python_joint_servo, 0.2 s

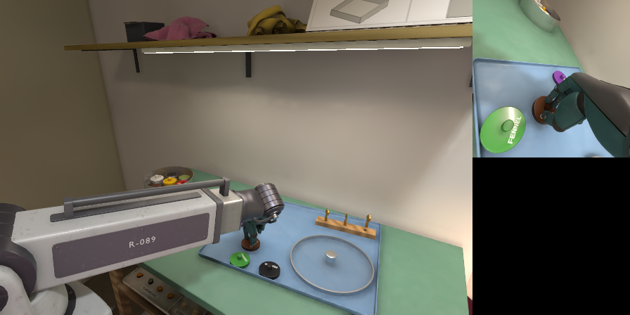R joints 39 81 38 37 -70 -79, 534 -256 29, 0 0 -100, 87 50 0, 13, tips 15 34 122, 24 64 123, 6 61 123, -9 31 78, -18 32 70. Torso joints 654. Base. Camera -137 -440 586, 88 29 -38, 31 -95 -3
arm.servo_j([0.686, 1.407, 0.038, 0.642, -1.220, -1.381])
arm.gripper.move(0.013)
arm.move_thumb(0.015, 0.034, 0.122)
arm.move_index(0.024, 0.064, 0.123)
arm.move_middle(0.006, 0.061, 0.123)
arm.move_ring(-0.009, 0.031, 0.078)
arm.move_little(-0.018, 0.032, 0.070)
torso.move(0.654)
base.move(0.000, 0.000, 0.000)

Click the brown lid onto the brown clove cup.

arm.gripper.move(0.007)
arm.move_thumb(0.015, 0.037, 0.122)
arm.move_index(0.024, 0.062, 0.123)
arm.move_middle(0.006, 0.059, 0.123)
